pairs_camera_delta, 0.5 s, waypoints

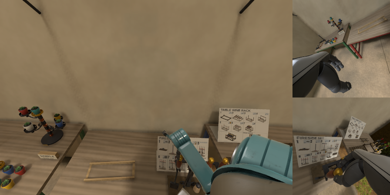R 191 327 661, -17 87 46, 86 -9 50, 19, tips 15 28 124, 21 63 125, 4 61 125. L -373 770 137, 0 84 54, 65 41 -64, 49, tips 15 -15 124, 21 -79 126, 4 -79 125. Base. Head -41 33. Camera 1705, 0 -84 -54

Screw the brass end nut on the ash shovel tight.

R: position x=+0 y=+1 z=-2 rotation rx=-0.3 ry=+42.7 rz=+26.9 grip=-15 thumb thumb_x=+3 thumb_y=+11 thumb_z=-3 index index_x=-1 index_y=-7 index_z=-2 middle middle_x=+0 middle_y=-3 middle_z=-2 | L: position x=+0 y=-1 z=-1 rotation rx=+0.1 ry=+0.2 rz=+0.0 thumb thumb_x=+0 thumb_y=+1 thumb_z=+0 index index_x=+0 index_y=+0 index_z=+0 middle middle_x=+0 middle_y=+0 middle_z=+0 | base forward=+0 left=+0 turn_left=+0.0
